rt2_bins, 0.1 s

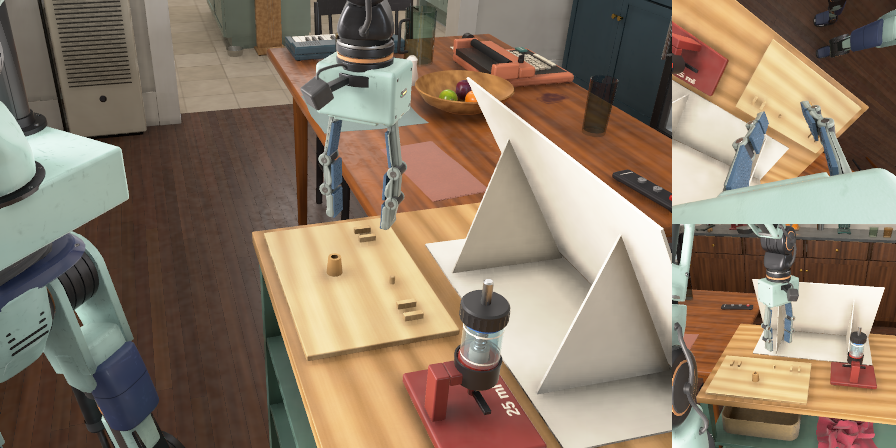R 419 244 154, 0 0 -100, -100 -8 0, 60. Base. Camera 770 -431 566, -43 75 -50, 87 50 1

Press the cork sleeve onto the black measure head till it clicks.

0 116 135 116 128 128 137 144 128 128 128
